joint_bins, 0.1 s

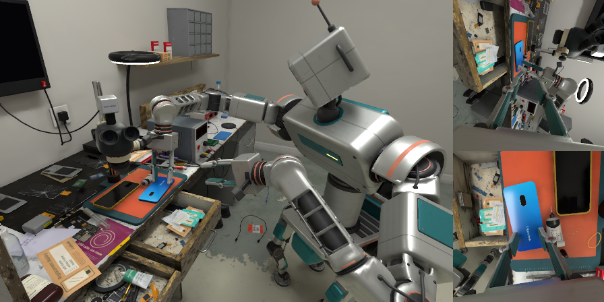R joints 135 38 -91 82 -114 102 139, 764 -242 140, 12 15 -98, 80 -60 0, 48. L joints 97 35 -50 125 -136 63 93, 654 -17 261, 45 -82 -35, 17 -30 94, 42. Torso joints 75. Camera 894 608 654, -39 -82 -43, -91 41 3

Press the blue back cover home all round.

128 128 128 128 128 128 128 85 128 128 128 128 128 128 128 74 128
